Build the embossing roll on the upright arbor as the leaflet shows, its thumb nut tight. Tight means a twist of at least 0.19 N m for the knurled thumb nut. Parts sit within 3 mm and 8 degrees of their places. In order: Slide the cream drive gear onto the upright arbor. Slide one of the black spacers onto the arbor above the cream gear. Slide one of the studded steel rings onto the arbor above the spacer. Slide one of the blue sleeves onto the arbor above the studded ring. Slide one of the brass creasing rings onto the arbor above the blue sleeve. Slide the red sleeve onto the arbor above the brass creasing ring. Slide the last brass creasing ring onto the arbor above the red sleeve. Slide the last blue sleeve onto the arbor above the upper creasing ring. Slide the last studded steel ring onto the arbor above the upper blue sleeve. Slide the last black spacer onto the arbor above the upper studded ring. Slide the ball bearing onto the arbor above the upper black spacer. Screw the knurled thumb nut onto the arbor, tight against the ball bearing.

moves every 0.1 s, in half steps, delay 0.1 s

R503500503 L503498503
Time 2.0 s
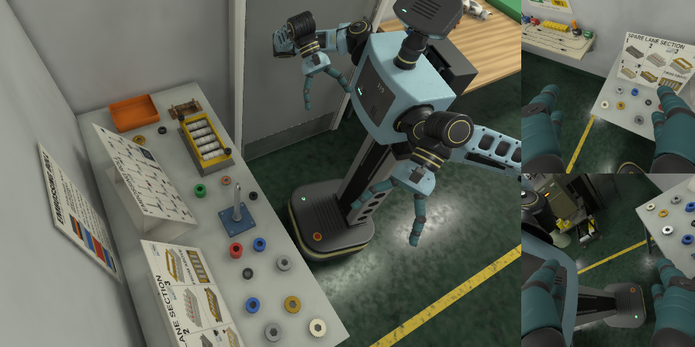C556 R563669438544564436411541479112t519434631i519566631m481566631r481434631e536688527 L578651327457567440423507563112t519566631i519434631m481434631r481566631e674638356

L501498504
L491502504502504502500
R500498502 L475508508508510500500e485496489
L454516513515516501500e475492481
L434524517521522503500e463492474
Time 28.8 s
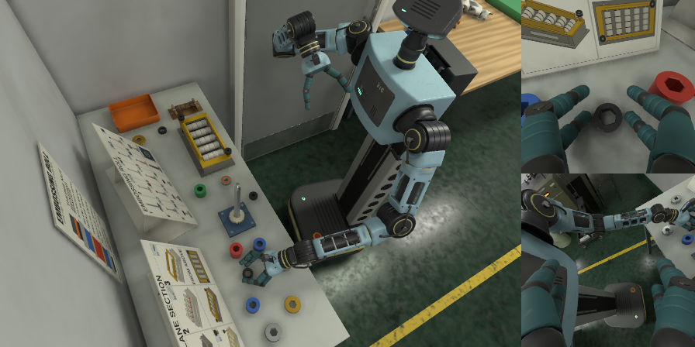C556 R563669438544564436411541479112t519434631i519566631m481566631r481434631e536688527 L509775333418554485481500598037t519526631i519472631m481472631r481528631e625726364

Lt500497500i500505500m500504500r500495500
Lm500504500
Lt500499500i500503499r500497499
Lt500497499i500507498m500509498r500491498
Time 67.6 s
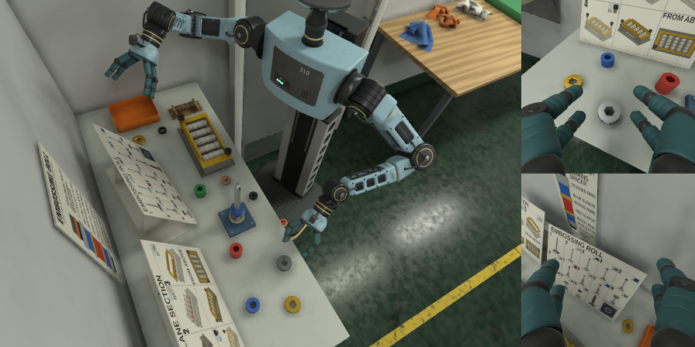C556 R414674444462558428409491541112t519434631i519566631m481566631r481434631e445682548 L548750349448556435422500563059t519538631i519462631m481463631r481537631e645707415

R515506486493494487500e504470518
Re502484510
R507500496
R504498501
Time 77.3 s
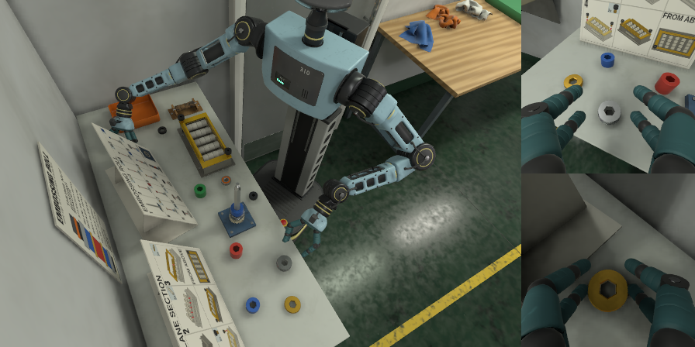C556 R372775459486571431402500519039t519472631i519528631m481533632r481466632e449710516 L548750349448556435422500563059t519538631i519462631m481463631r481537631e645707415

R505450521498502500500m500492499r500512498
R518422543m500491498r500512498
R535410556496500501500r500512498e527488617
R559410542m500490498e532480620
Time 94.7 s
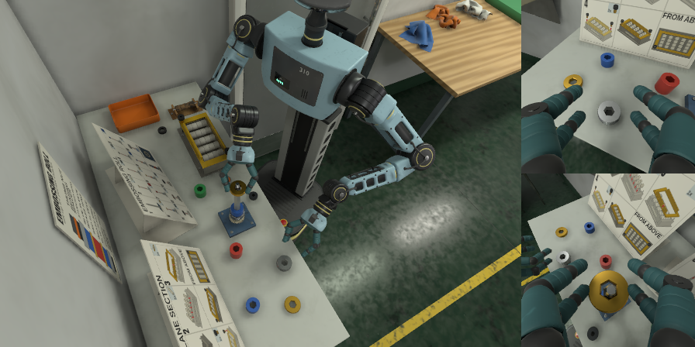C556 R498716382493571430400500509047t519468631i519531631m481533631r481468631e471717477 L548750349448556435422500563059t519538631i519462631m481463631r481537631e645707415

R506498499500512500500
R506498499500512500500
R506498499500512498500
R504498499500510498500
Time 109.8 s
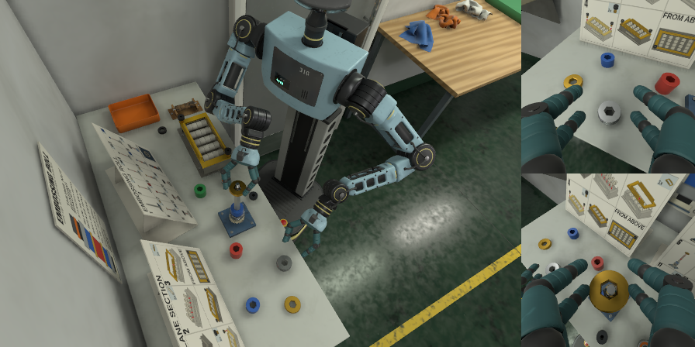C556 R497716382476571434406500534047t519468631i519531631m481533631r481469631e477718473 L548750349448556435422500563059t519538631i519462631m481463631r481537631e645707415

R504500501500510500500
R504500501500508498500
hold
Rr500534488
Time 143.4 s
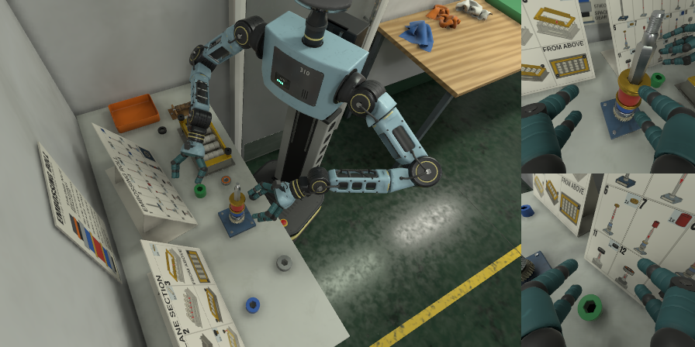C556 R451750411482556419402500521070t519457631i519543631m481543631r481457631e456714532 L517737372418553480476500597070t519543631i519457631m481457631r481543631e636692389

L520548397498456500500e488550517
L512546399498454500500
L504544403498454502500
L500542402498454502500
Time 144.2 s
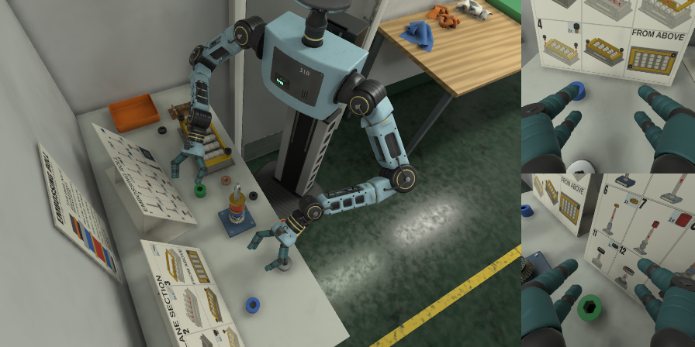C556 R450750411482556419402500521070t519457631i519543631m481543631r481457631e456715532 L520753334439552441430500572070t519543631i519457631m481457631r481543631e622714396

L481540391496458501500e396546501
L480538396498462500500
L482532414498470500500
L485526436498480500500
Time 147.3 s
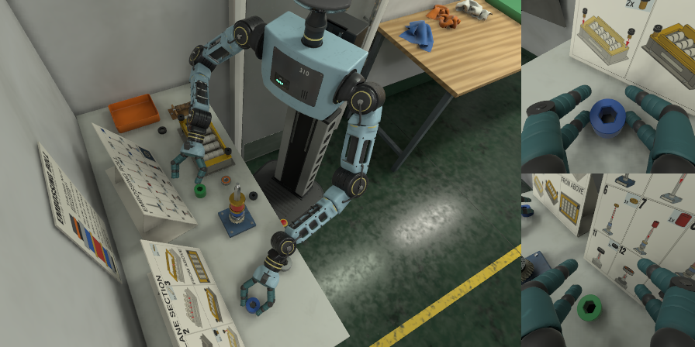C556 R450750411482556419402500521070t519457631i519543631m481543631r481457631e456715532 L514773306460551424412500547039t519528631i519473631m481470631r481529631e591723396

Lt500492498i500512496m500515496r500485496
Lt500495499i500508498r500486497
Lt500504502i500493502m500503500r500497500
Li500490503
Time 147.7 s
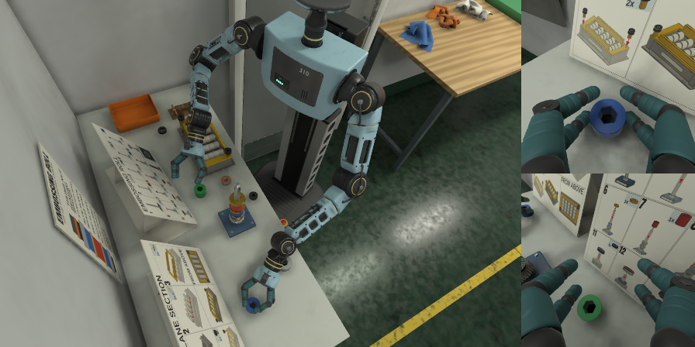C556 R450751411482556419402500521070t519457631i519543631m481543631r481457631e456715532 L514773306460551424412500547020t519521629i519484628m481472631r481528631e591723396

Lm500504500r500496500
Lr500495500
L501484506500504500500m500506500r500494500
L503460514500510500500e536488486
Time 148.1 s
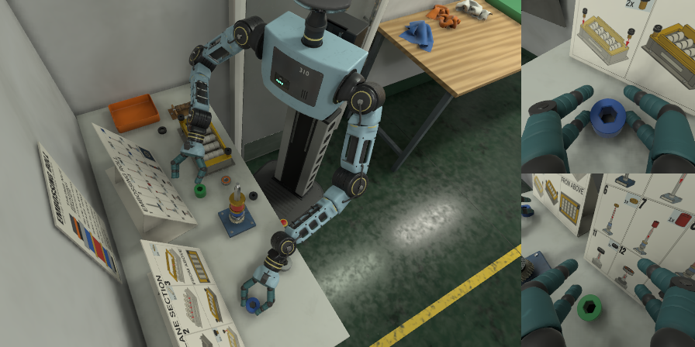C556 R450751411482556419402500521070t519457631i519543631m481543631r481457631e456715532 L514773306460551424412500547035t519526631i519474631m481471632r481529632e592723396

L502432528498518500500m500507499r500493499e563480479
L501410547498524500500e582470475
L497398566500532500500m500508498r500492498
L493394577500538500500
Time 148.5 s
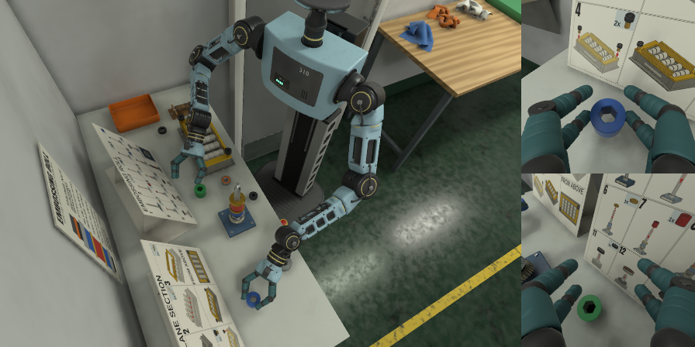C556 R450751411482556419402500521070t519457631i519543631m481543631r481457631e456714532 L514761312452550428417500556036t519526631i519474631m481471632r481529632e605718393

L492398582500544500500m500509498r500491498
L491402586500546500500
L491406586500548500500r500490498
L490408589500548500500m500510498
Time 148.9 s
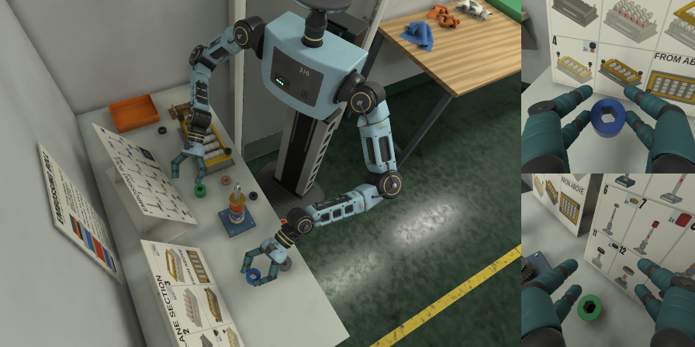C556 R450751411482556419402500521070t519457631i519543631m481543631r481457631e456714532 L512743326435551443434501575036t519526631i519474631m481471632r481529632e619707388

L489412587502548500500e546416469
L487414587502548500500m500511497r500489497e537418473
L487416587500548502500e530422477
L486416591500548502500m500512497r500488497e521436483
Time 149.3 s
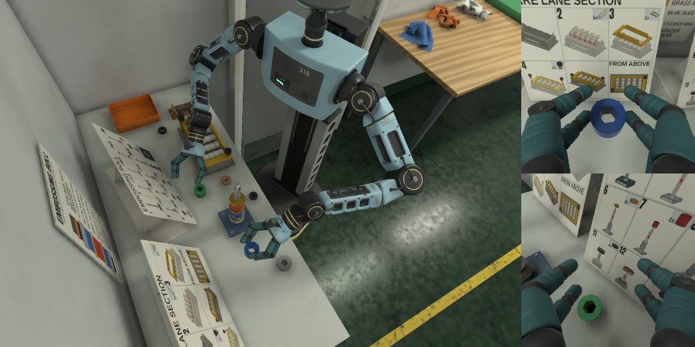C556 R450750411482556419402500521070t519457631i519543631m481543631r481457631e456714532 L510727342422551463458501591036t519526631i519474631m481472631r481528631e626694383

L486418593500546500500
L483418598500546500500r500487497
L480420603500546500500m500513497
L477422606500546502500r500486497
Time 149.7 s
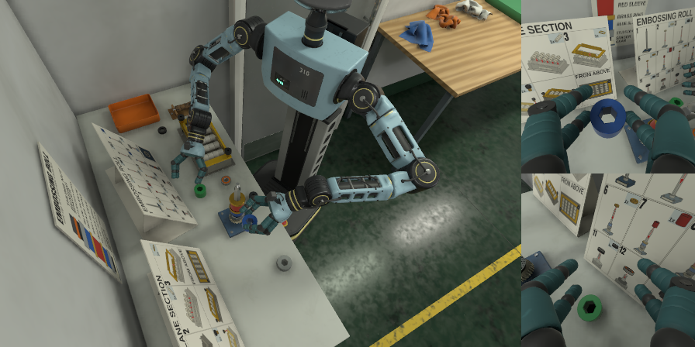C556 R450750411482556419402500521070t519457631i519543631m481543631r481457631e456714532 L507713359415551486484501599036t519526631i519474631m481472631r481528631e628686381

L473432607500542502500m500514497
L467446606500538500500
L466470592500530500500r500485497
L467498569500522500500m500515496
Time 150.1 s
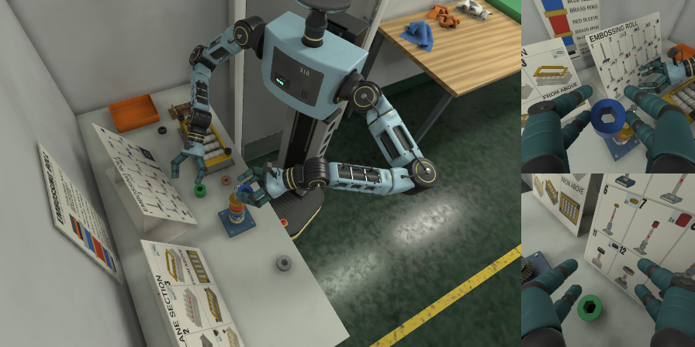C556 R450750411482556419402500521070t519457631i519543631m481543631r481457631e456714532 L501702378414551507509501600036t519526631i519474631m481472631r481528631e623688378

L476514540500514502500r500484496
L488512519m500516496
hold
L501500504500502500500r500483496
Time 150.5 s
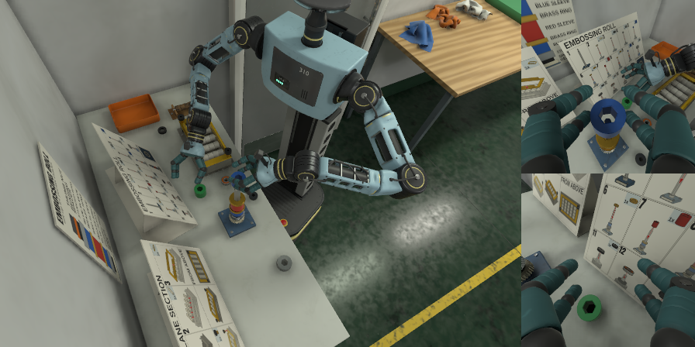C556 R450751411482556419402500521070t519457631i519543631m481543631r481457631e456714532 L497704385415550514517500599036t519526631i519474631m481472631r481528631e619690378

Lm500517496
hold
Lm500518496r500482495
L500508500t500502500i500498500m500515496r500485496
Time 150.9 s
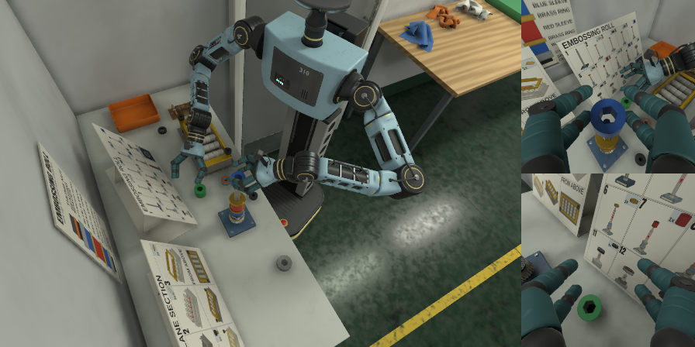C556 R450751411482556419402500521070t519457631i519543631m481543631r481457631e456714532 L497704385415551515517500598036t519526631i519474631m481472631r481528631e619691378

L500524498
L499538496i500498500
L500540498
L500538500r500485495
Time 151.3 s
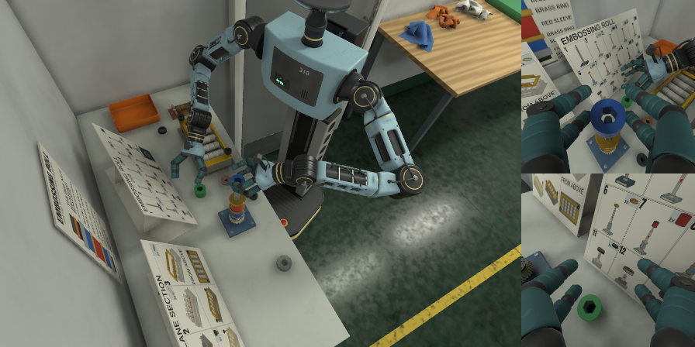C556 R450751411482556419402500521070t519457631i519543631m481543631r481457631e456714532 L497710384415550515517500598040t519528631i519472631m481472631r481528631e619692379

L500538502
L500548502
L502566502
L502574500m500514496
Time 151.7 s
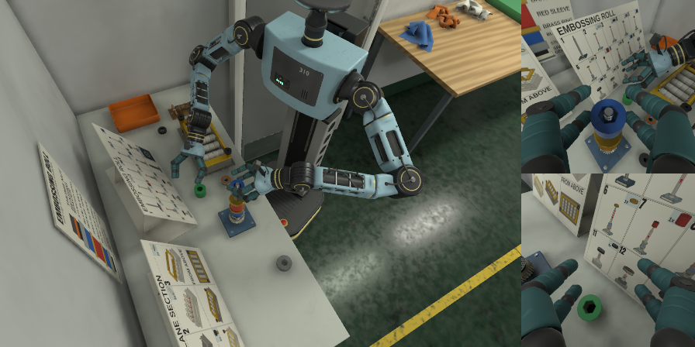C556 R450750411482556419402500521070t519457631i519543631m481543631r481457631e456714532 L497718384415550515518500598040t519528631i519472631m481473631r481529631e620695380

L502572502
L500554502
Lm500513496r500484496e498504500
L502510502
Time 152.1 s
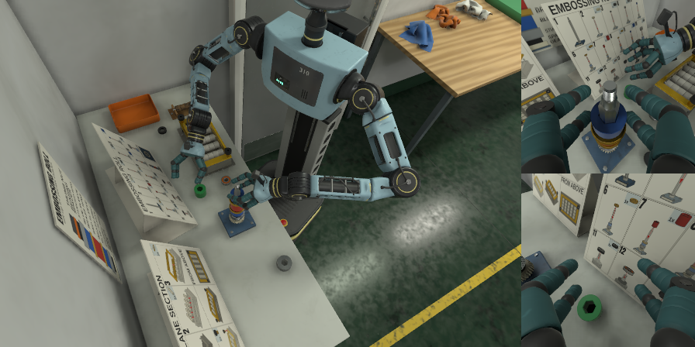C556 R450751411482556419402500521070t519457631i519543631m481543631r481457631e456714532 L497729384415550515518500598040t519528631i519472631m481472631r481529631e620698382

hold
Lm500513497r500484497
hold
Lt500512500i500488500m500500499r500496499
Lm500497499r500499499
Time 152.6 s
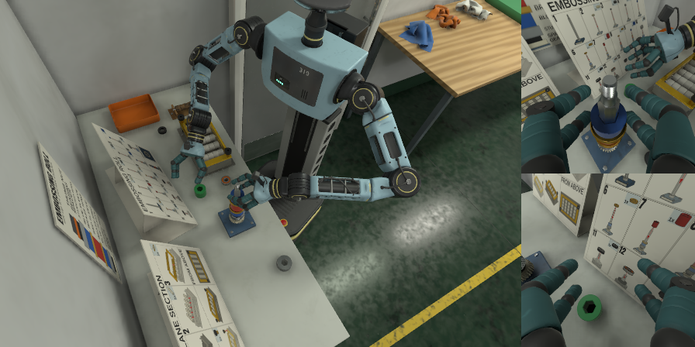C556 R450750411482556419402500521070t519457631i519543631m481543631r481457631e456715532 L497729384415551515517500598044t519530631i519470631m481472631r481529631e620698381

Lm500495499r500501499
Li500495500m500494500r500503500
Lm500492501r500505500
Lt500501500m500492501r500506500
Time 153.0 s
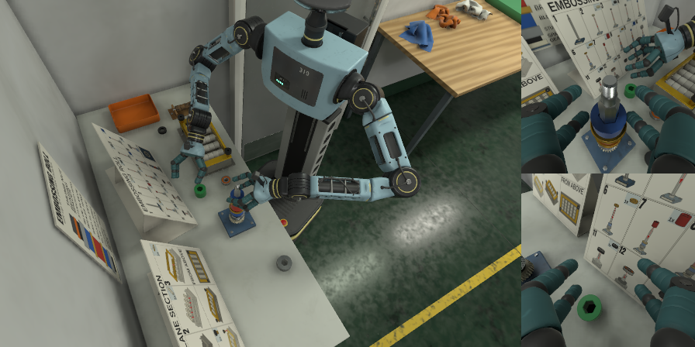C556 R450751411482556419402500521070t519457631i519543631m481543631r481457631e456715532 L497729384415551515517500598063t519540631i519460631m481466630r481532631e620698381

L500498502r500507501
Lr500506501
Lr500505500
Lr500503500
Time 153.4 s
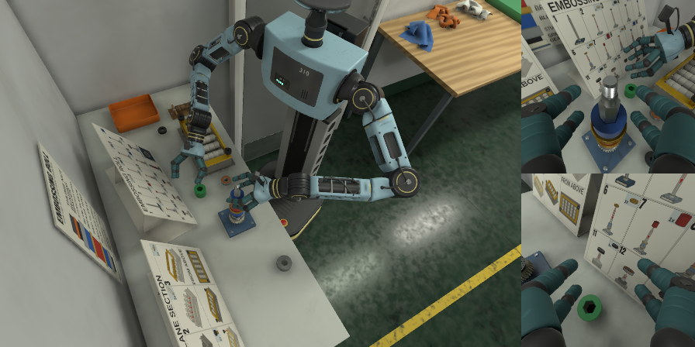C556 R450751411482556419402500521070t519457631i519543631m481543631r481457631e456715532 L497729384415551515517500598064t519540631i519460631m481460631r481540631e620698381

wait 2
L502498502
hold
L516498498502496500500
L539496493502490498500
L568502482500480498500
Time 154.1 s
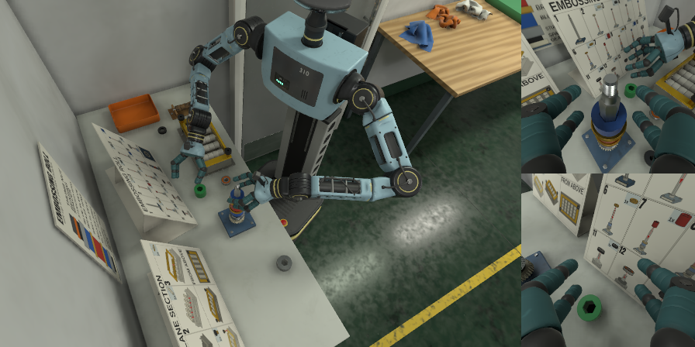C556 R450751411482556419402500521070t519457631i519543631m481543631r481457631e456715532 L499729383415551513515500599064t519540631i519460631m481460631r481540631e622696382

R502498502 L588514474500468498500
L594526464499460496500
L587534460501456496500
L576538456501456496500
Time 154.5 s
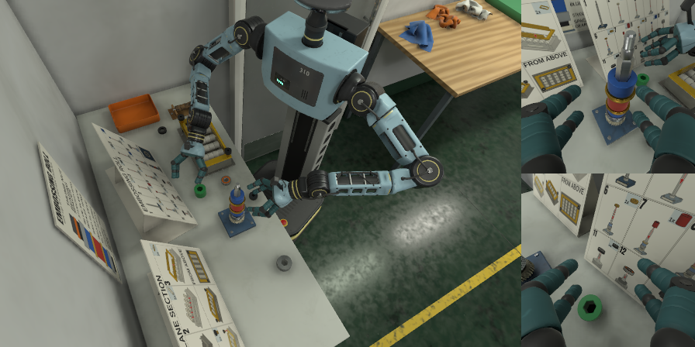C556 R451750411482556419402500521070t519457631i519543631m481543631r481457631e456715532 L515733377415553493492500600064t519540631i519460631m481460631r481540631e636686387

L565540454501454496500
L560540449501454496500
L555540446501452496500
L553540443501452496500
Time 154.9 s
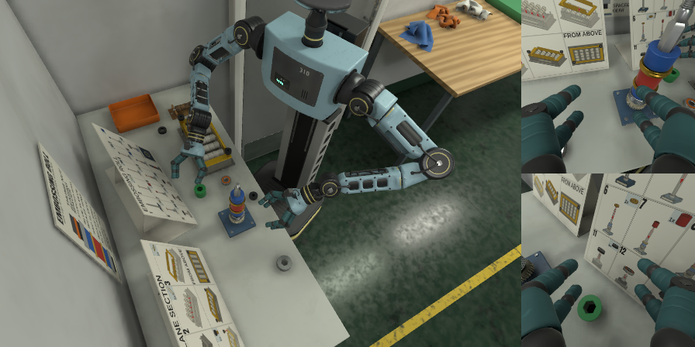C556 R450750410482556419402500521070t519457631i519543631m481543631r481457631e456715531 L527740367422555471465500594064t519541631i519460631m481460631r481540631e641684391

L550542439501452496500
L549546435501452496500e506556536
L548550432502452498500e503580551
L546558430502450498500e492602563
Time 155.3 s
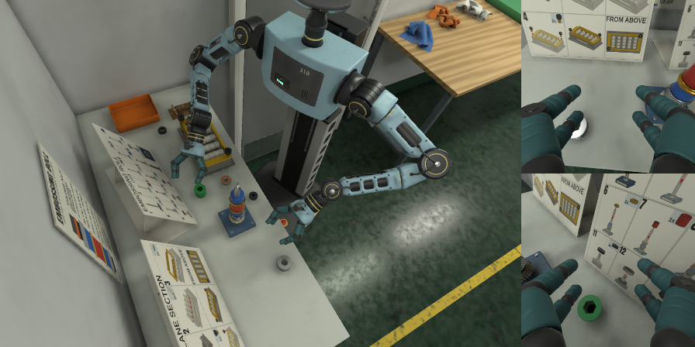C556 R450750410482556419402500521070t519457631i519543631m481543631r481457631e456714531 L535748356434557452441499581064t519541631i519460631m481460631r481540631e643692396

L542570431501450496500e477608563
L534574441501456496500
L521574456501466496500
L509556475502476498500
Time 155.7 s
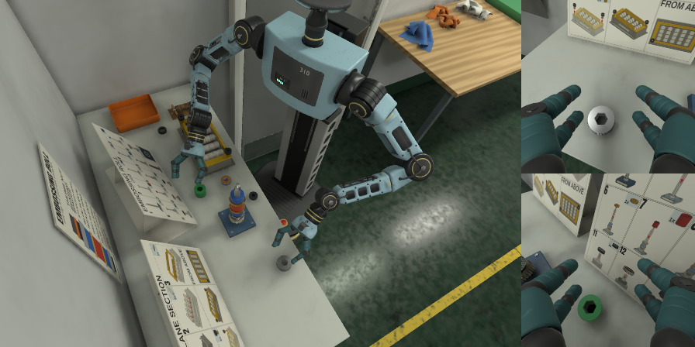C556 R450750410482556419402500521070t519457631i519543631m481543631r481457631e456714531 L542760344449559437422500562064t519541631i519460631m481460631r481540631e638709406

L502534491
hold
hold
hold
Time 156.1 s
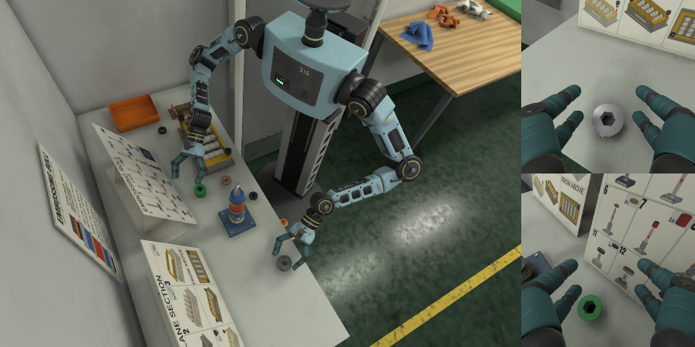C556 R450750411482556419402500521070t519457631i519543631m481543631r481457631e456714531 L542764343453559434419500558064t519541631i519460631m481460631r481540631e636713408

hold
L500520500t500498500i500503500m500504500r500497500
L500540498t500494500i500509500m500509500r500491500e481532525
L497550497t500498500i500503500m500503500r500497500
L497548497t500494499i500509499m500508499r500491499
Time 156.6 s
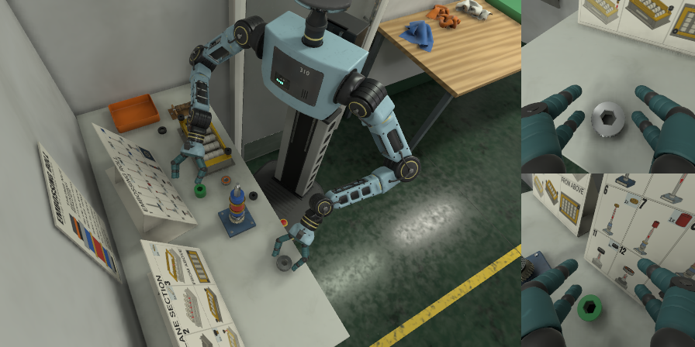C556 R450751411482556419402500521070t519457631i519543631m481543631r481457631e456715531 L542769342453559434419500558057t519537631i519464631m481465631r481536631e633717411

L498532498t500501500i500497500m500497500r500502500
Li500497500
Lr500504500
hold
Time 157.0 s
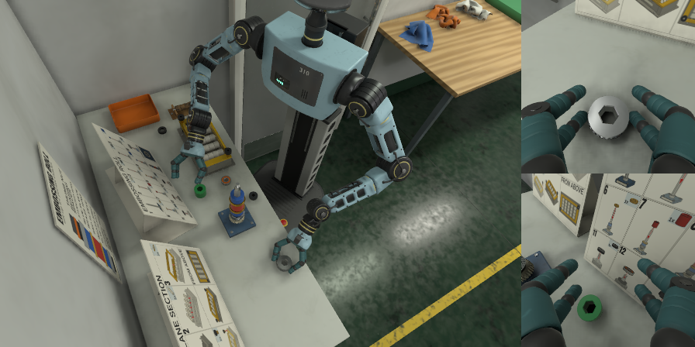C556 R450750411482556419402500521070t519457631i519543631m481543631r481457631e456715531 L541774342453559434419500558057t519537631i519464631m481464631r481536631e631719413

hold
Lt500494500i500506500m500506500r500494500
Lt500488500i500512500m500512500r500488500
Lt500488500i500512500m500512500r500488500
Lt500498499i500504499m500504499r500495499
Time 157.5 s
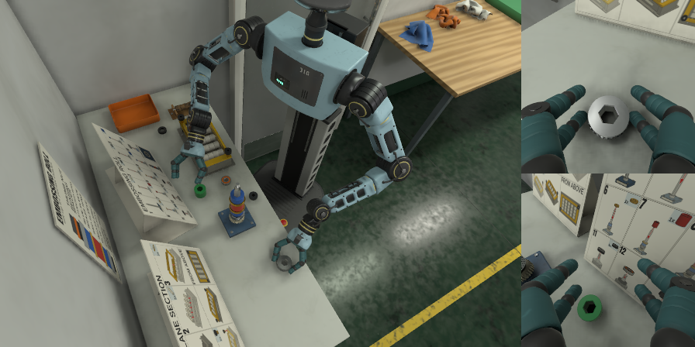C556 R450750411482556419402500521070t519457631i519543631m481543631r481457631e456715531 L541774342453559434418500558044t519530631i519470631m481468631r481533631e631719413

Lt500493497i500515495m500518495r500481495
Lt500484494i500527489m500532488r500467488
Lt500478491i500533484m500540482r500459482
Lt500486495i500522490m500538484r500461484
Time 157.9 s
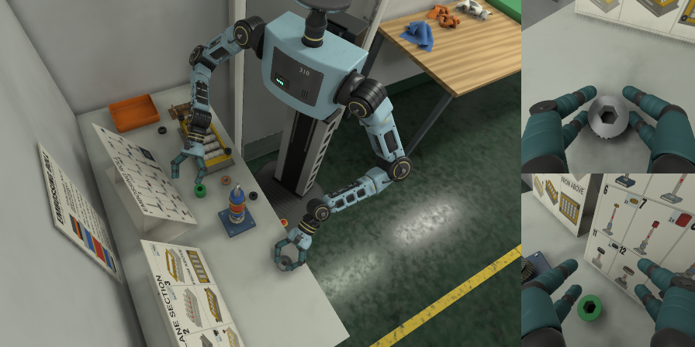C556 R450751410482556419402500521070t519457631i519543631m481543631r481457631e456715531 L541774342453559434418500558011t519517627i519490625m481470631r481531631e631719413

Lt500499500i500502500m500532488r500467488
Lt500514506i500476510m500507500r500492500
Lt500513506i500477510m500508500r500490500
Lm500510500r500489500
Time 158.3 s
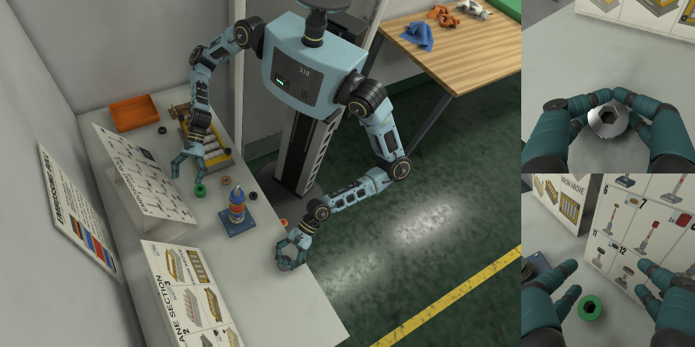C556 R450750411482556419402500521070t519457631i519543631m481543631r481457631e456715531 L541774342453559434418500558012t519518628i519489626m481469631r481532631e631719413

Lm500512499r500487499
Lm500513499r500485498
L500496500498502500500t500506500i500493500m500509499r500489498
L495474503498506500500
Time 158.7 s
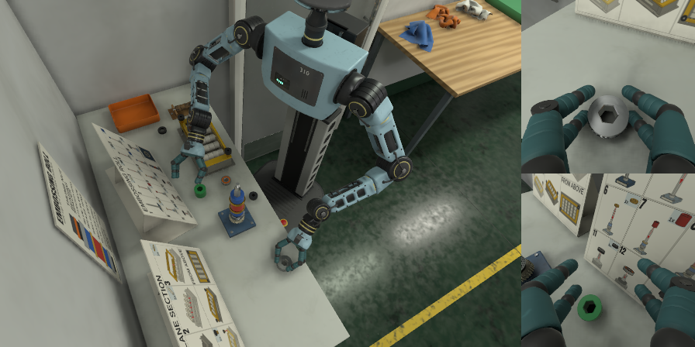C556 R450750411482556419402500521070t519457631i519543631m481543631r481457631e456715531 L541774342453559434418500558032t519524631i519476631m481469632r481532632e631719413

L489446507498512500500m500510498
L479412515500522502500r500489497
L473392525500532502500m500511497r500488497e538418434
L464384533500540500500e536402424
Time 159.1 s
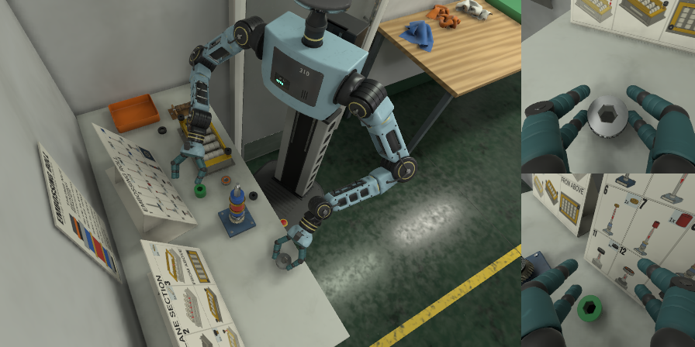C556 R450750410482556419402500521070t519457631i519543631m481543631r481457631e456715531 L539764343447559439424500565043t519530631i519471631m481468632r481531632e636711406

L462384540498544500500m500512497r500488497e526394424
L458390542500546500500m500513497e517392430
L457392547500546500500m500513497r500488497e509396441
L458396549500546500500m500514496e501406451
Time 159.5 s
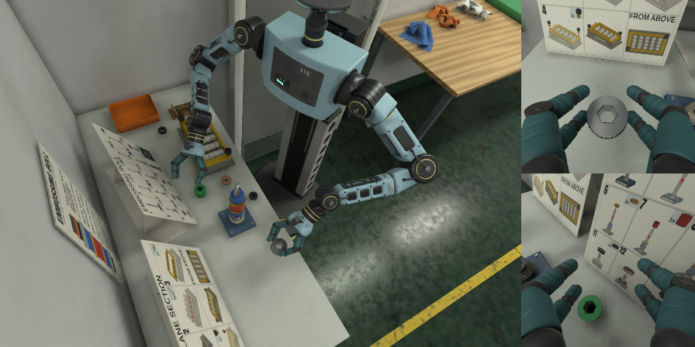C556 R450750410482556419402500521070t519457631i519543631m481543631r481457631e456714531 L531745350433559454444500583043t519530631i519470631m481468632r481531631e640693394

L456398551500546500500r500487497
L453398556498546502500
L450398559498546502500m500514497r500486497
L447400563500544502500
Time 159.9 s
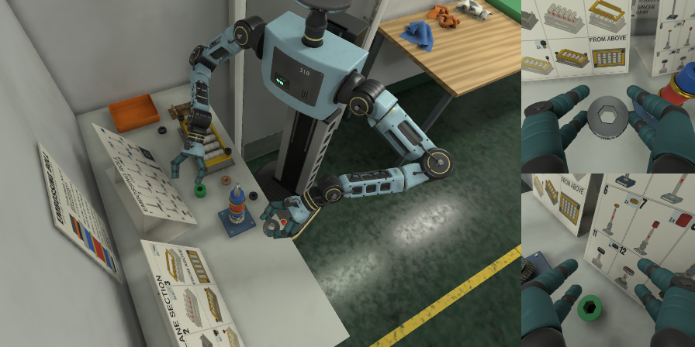C556 R450751410482556419402500521070t519457631i519543631m481543631r481457631e456714532 L523727359424559474468501595043t519530631i519470631m481468631r481531631e639683388

L442402569500540502500m500515497r500485496
L437408574500532502500
L432416579500524502500m500516497
L428430580r500485496
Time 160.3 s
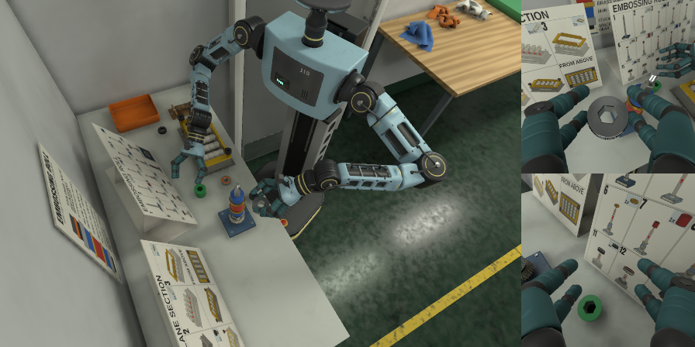C556 R451750410482556419402500521070t519457631i519543631m481543631r481457631e456714532 L512711371420559492490500599043t519530631i519470631m481468631r481531631e630690383

L425450575r500484497
L435480558m500517497
L451506538
L474512520r500483496
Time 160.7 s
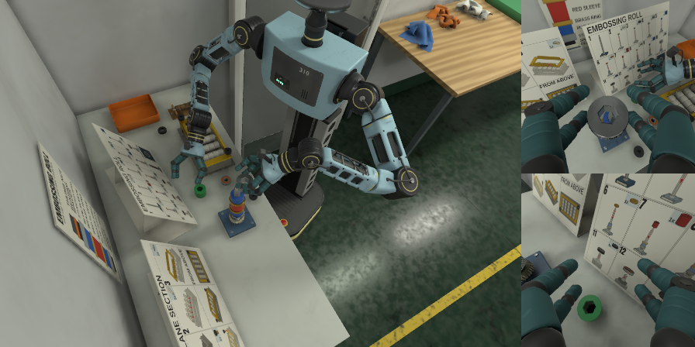C556 R450751410482556419402500521070t519457631i519543631m481543631r481457631e456714532 L499704383419559495494500600043t519530631i519470631m481469631r481531631e614699380

L492508508m500517496
Lm500518496r500482496
hold
hold
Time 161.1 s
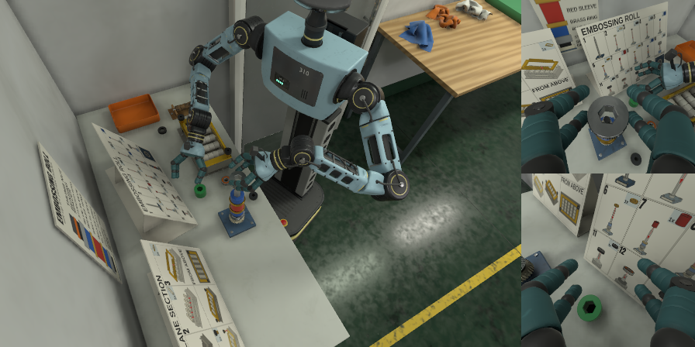C556 R450750411482556419402500521070t519457631i519543631m481543631r481457631e456714532 L497705384419558495494500600043t519530631i519470631m481469631r481531631e612701380

L500512500500500498500m500519496r500481496
L500526498
L500536498500498498500
L502534500r500480496
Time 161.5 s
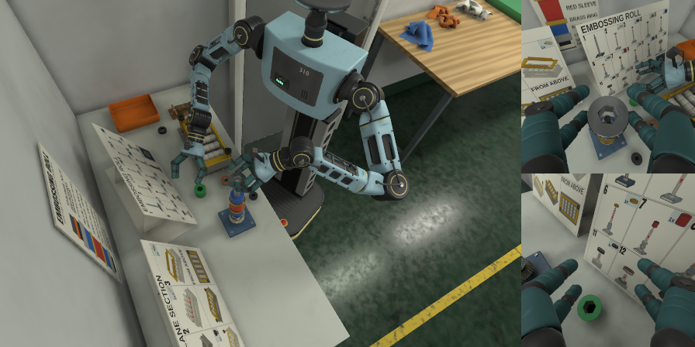C556 R450751411482556419402500521070t519457631i519543631m481543631r481457631e456714532 L497709384419559495494500600043t519530631i519470631m481469631r481531631e613702381

L502532502m500520495
L502530502
L502534502r500480495
L502540502m500521495r500479495
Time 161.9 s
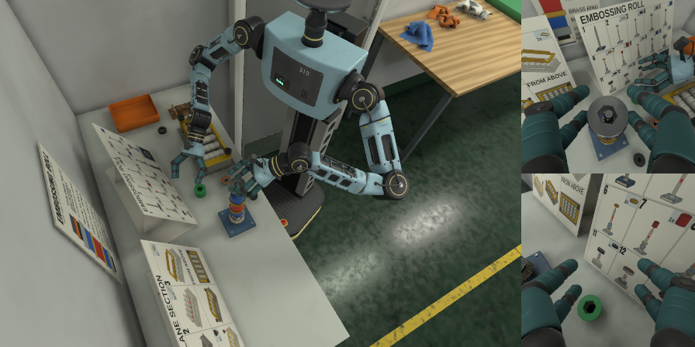C556 R450750411482556419402500521070t519457631i519543631m481543631r481457631e456714532 L496715384420559494493500600043t519530631i519470631m481469631r481531631e614704383

L502544502
L502542500
L502528500r500478495
Lm500521494
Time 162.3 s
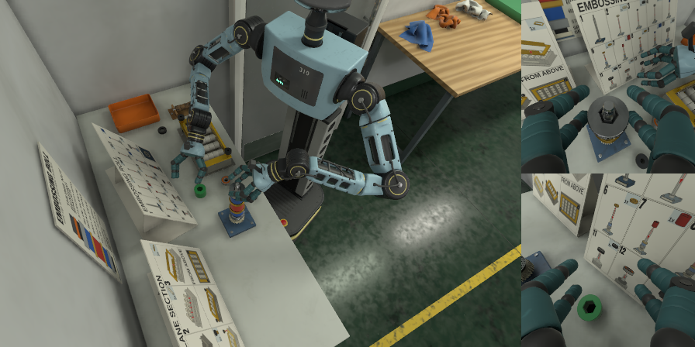C556 R450750411482556419402500521070t519457631i519543631m481543631r481457631e456714532 L497723384420559494493500600043t519530631i519470631m481469631r481532631e616706385

Lm500521494r500477494
L502498502
Lm500521494
Lt500506500i500494500m500515496r500482495
Lt500509500i500491500m500511497r500486496
Lm500509497r500488496
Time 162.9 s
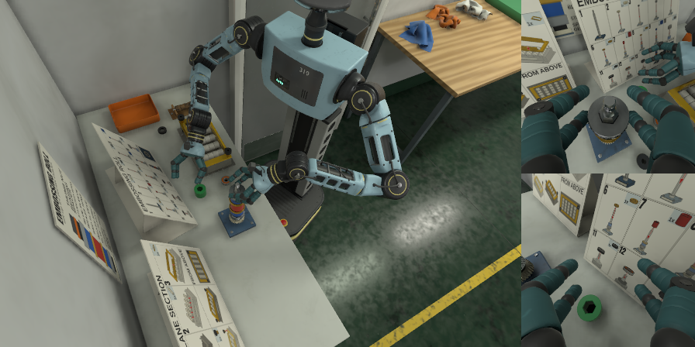C556 R450751411482556419402500521070t519457631i519543631m481543631r481457631e456714532 L497724384420559494493500600048t519533631i519468631m481469631r481532631e616706385

Lm500508498r500489497
Lt500502500m500507498r500490498
Lm500505499r500491498
Li500499500m500504499r500493498
Lm500503499r500494499
Lm500502499r500495499
Lm500500499r500496500
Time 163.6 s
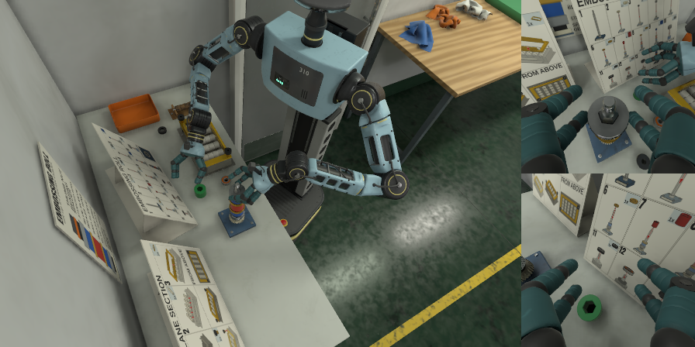C556 R450750411482556419402500521070t519457631i519543631m481543631r481457631e456714532 L497723384420559494493500600061t519539631i519461631m481467630r481533631e616706385

Lm500499500r500498500
Lm500498500r500499500
Lm500497501r500499500
Lm500495501r500501500
Lm500495501r500502500
Lr500502500
L502498502r500503500
